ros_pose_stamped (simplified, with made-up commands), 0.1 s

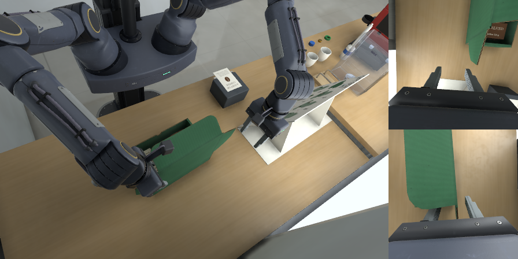R 573 -181 190, -4 42 -91, 100 9 -1, 54. L 599 132 195, 2 -16 -99, -100 -9 0, 54. Base. Camera 766 -284 817, -37 37 -85, 51 85 15
right_pose: {position: {x: 0.5727, y: -0.1812, z: 0.1904}, orientation: {x: -0.659, y: -0.721, z: -0.142, w: 0.160}}
right_gripper: {position: 0.0543}
left_pose: {position: {x: 0.5987, y: 0.1320, z: 0.1948}, orientation: {x: 0.735, y: -0.673, z: 0.062, w: 0.054}}
left_gripper: {position: 0.0542}
base: {forward: 0.0000, left: 0.0000, turn_left: 0.000}

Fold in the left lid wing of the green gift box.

right_pose: {position: {x: 0.5725, y: -0.1772, z: 0.1897}, orientation: {x: -0.659, y: -0.721, z: -0.144, w: 0.161}}
left_pose: {position: {x: 0.6009, y: 0.1318, z: 0.1921}, orientation: {x: 0.735, y: -0.672, z: 0.061, w: 0.057}}
base: {forward: 0.0001, left: 0.0000, turn_left: 0.000}
